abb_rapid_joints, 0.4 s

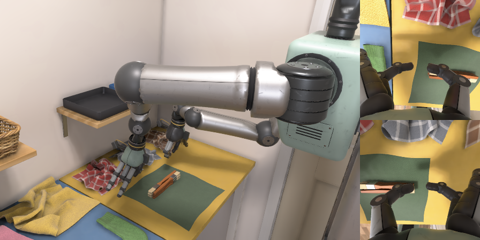R joints 21 -1 -28 84 44 -99 68, 577 -105 883, 13 1 -99, 10 -99 1, 23, tips 0 -21 129, 23 102 130, 0 19 131, -23 101 131. L joints 86 22 -119 82 -56 -6 -114, 587 138 884, 14 0 -99, 9 -100 1, 26, tips 0 23 129, 23 -103 129, 0 -20 130, -23 -100 131. Torso joints 857. Base. Camera -24 854 1549, 47 -79 -41, -84 -54 8
T_ROB_R: MoveAbsJ [21.4,-0.6,-28.3,84.3,43.9,-99.0,68.2], vmax, fine, tool0;
T_ROB_R: g_MoveTo 22.7;
T_ROB_R: Set_thumb [0.0,-21.0,128.6];
T_ROB_R: Set_index [23.0,101.9,129.7];
T_ROB_R: Set_middle [0.0,19.4,131.0];
T_ROB_R: Set_ring [-23.0,101.0,130.7];
T_ROB_L: MoveAbsJ [86.4,21.6,-118.9,81.7,-55.6,-6.2,-113.8], vmax, fine, tool0;
T_ROB_L: g_MoveTo 25.8;
T_ROB_L: Set_thumb [0.0,23.1,128.7];
T_ROB_L: Set_index [23.0,-102.8,128.9];
T_ROB_L: Set_middle [0.0,-20.4,130.3];
T_ROB_L: Set_ring [-23.0,-100.2,131.3];
Set_torso [856.7];
Set_base [0.0,0.0,0.0];

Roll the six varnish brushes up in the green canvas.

T_ROB_R: MoveAbsJ [22.3,-0.1,-28.6,83.6,46.4,-99.2,71.9], vmax, fine, tool0;
T_ROB_R: Set_thumb [0.0,-20.8,128.6];
T_ROB_R: Set_index [23.0,101.3,130.0];
T_ROB_R: Set_middle [0.0,19.0,130.9];
T_ROB_R: Set_ring [-23.0,102.6,129.2];
T_ROB_L: MoveAbsJ [86.9,20.9,-119.9,81.4,-54.8,-5.6,-118.2], vmax, fine, tool0;
T_ROB_L: g_MoveTo 26.3;
T_ROB_L: Set_thumb [0.0,23.0,128.7];
T_ROB_L: Set_index [23.0,-102.7,129.0];
T_ROB_L: Set_middle [0.0,-20.7,130.4];
T_ROB_L: Set_ring [-23.0,-103.1,128.6];
Set_base [0.1,0.1,0.0];
